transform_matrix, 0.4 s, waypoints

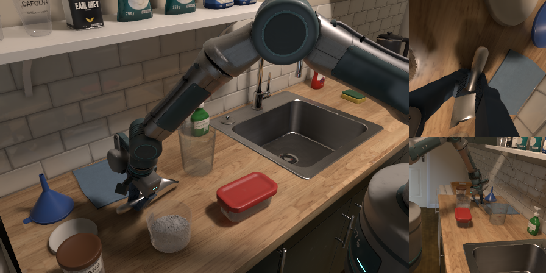R 743 -114 32, 27 -21 -94, 74 -58 35, 17. Camera 481 543 643, 8 -85 -51, -100 -10 0
matrix: 0.617 0.738 0.274 0.743 0.787 -0.578 -0.214 -0.114 0.000 0.348 -0.938 0.032; gripper: 0.017

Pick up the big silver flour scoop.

matrix: 0.581 0.768 0.269 0.732 0.814 -0.554 -0.176 -0.094 0.014 0.321 -0.947 0.099; gripper: 0.000
